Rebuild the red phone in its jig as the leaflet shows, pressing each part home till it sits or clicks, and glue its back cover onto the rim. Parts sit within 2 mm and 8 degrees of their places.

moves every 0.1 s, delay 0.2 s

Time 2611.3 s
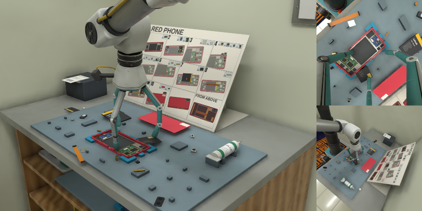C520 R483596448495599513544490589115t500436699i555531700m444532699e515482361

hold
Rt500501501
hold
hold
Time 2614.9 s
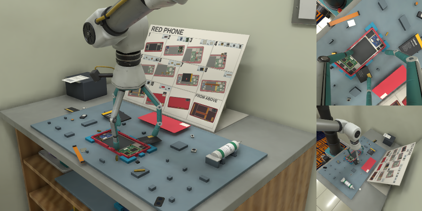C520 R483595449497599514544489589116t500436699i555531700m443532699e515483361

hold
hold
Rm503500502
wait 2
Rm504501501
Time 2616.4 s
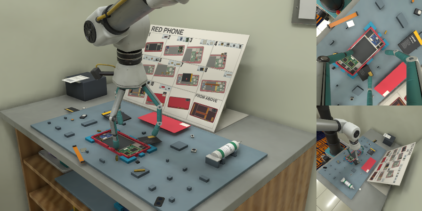C520 R484594448496599515549489587114t500436699i555531700m448533700e515483359

hold
R498505499e500499505
R498509499500499499500
R497510500500497499500
R496507501500494500500
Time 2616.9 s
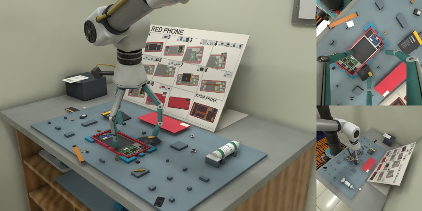C520 R484594448496599515549489587115t500436699i555531700m445532699e515482359

R496506501t500501501
hold
hold
hold
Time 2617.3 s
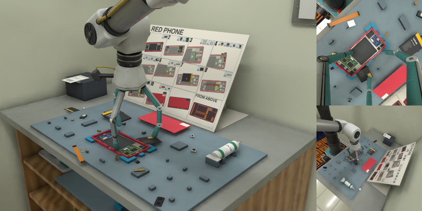C520 R483596448495599514544490589115t500436699i555531700m445532699e515482361

hold
Rt500501501m501501501
hold
hold
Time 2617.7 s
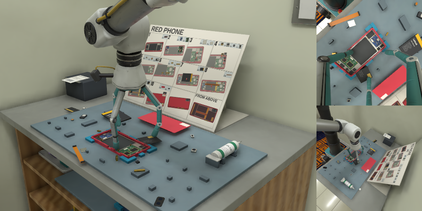C520 R483596448496599514544489589116t500435699i555531700m444531699e515482362

hold
Rt500502500
hold
Rm501502502
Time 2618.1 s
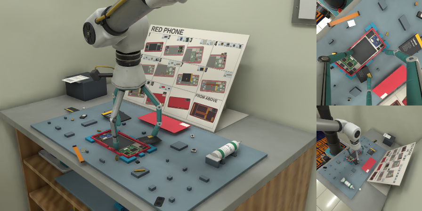C520 R483595448497599514544489589116t500435699i555531700m444531699e515482362

Rt500503501
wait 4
R499507499t500503500
R500502498501502501500
R501497498501505501500
R501496498501505501500m500501500
Rt500500499
Rt500498500
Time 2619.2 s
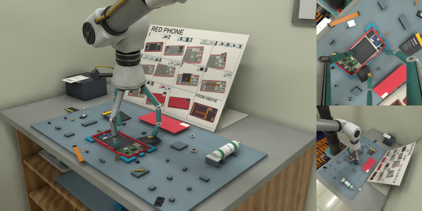C520 R484595448497599514546489588113t500438700i555531700m446533701e515482361

Rt500498500m499499499
hold
hold
R498505499
R498509499
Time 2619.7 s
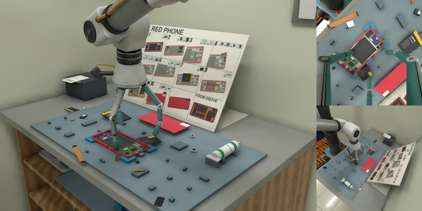C520 R484594448497599515548489587115t500436700i555531700m444532699e516482360

R497510500500497500500
R496508501500494500500
hold
hold
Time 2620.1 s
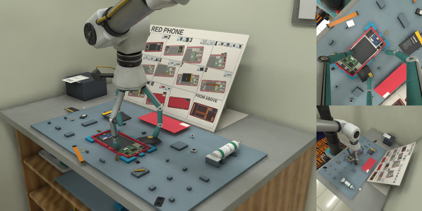C520 R484596448496599514547489588115t500436699i555531700m444532699e515483360

hold
hold
R499506499t500500501
Rm501500501
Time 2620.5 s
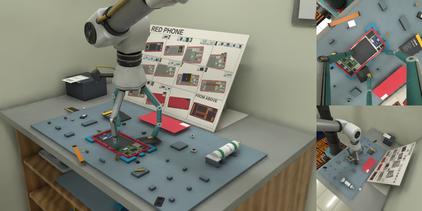C520 R483596448496599514544490589115t500436699i555531700m444532699e515482361

hold
hold
hold
hold
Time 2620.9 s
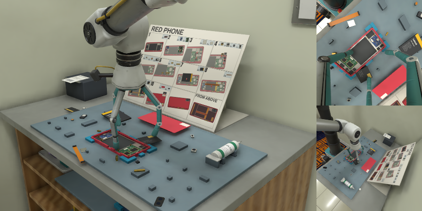C520 R483595449497599514544489589116t500435700i555531700m444532699e515483361

hold
hold
Rm501501502
Rt500502500
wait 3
R499506499
R500502498501502502500
R501497497501505502500
R501496497t500502500m501501500
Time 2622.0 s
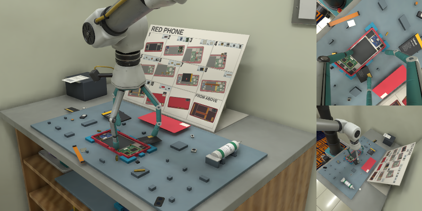C520 R483595448497599514544489589115t500435699i555531700m444532700e515483361

Rt500501500
R498498499500501500500t500499500m499500499
Rm499499499
hold
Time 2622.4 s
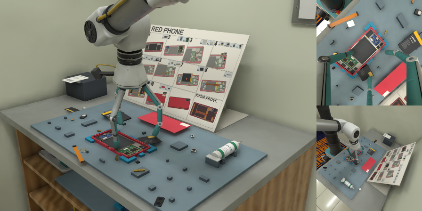C520 R484594448496599515548489587114t500437699i555531700m446533700e515482359

hold
R498505499
R498509499501499499500
R497510500501497500500
R496508501500494500500
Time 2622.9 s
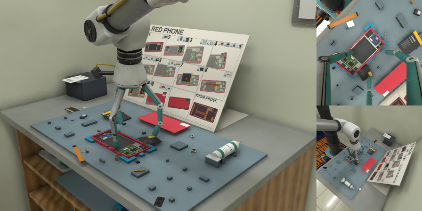C520 R484594448496599515548489587114t500436700i555531700m445532699e515482359

Re500499508
hold
hold
hold
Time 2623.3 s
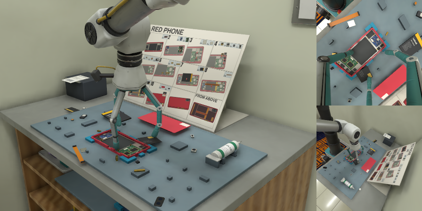C520 R483596448495599514544490589115t500436699i555531700m445532699e515483361

Rm500500501
hold
Rt500500501
Rm500501501
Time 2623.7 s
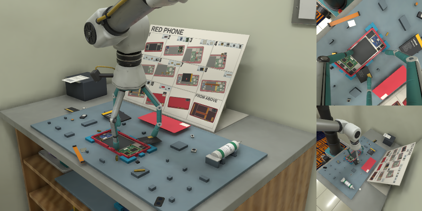C520 R483596448496599514544489589115t500436699i555531700m445532699e515482362

hold
hold
Rt500501500m499501501
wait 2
Rm499502502
hold
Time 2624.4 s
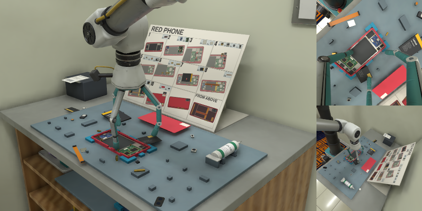C520 R483595448497599514544489589115t500435699i555531700m445532699e515482362

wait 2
R499506499
R500502498501503502500
R501497497501505502500m499502500
R501496497501505501500m498502500
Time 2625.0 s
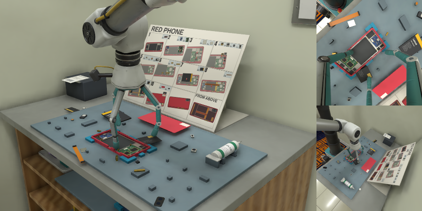C520 R483595448497599514544489589115t500436699i555531700m445532700e515482362

R500496498
Rm499499499
hold
Rm501499499
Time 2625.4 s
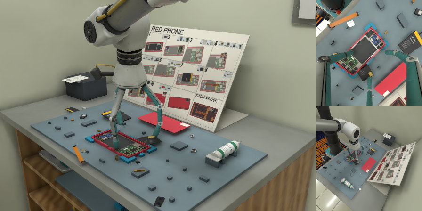C520 R484594448497599515548489587116t500436700i555531700m444534700e516482360

hold
R499503500
R498507500
R497510500500499500500
R496509501500496500500
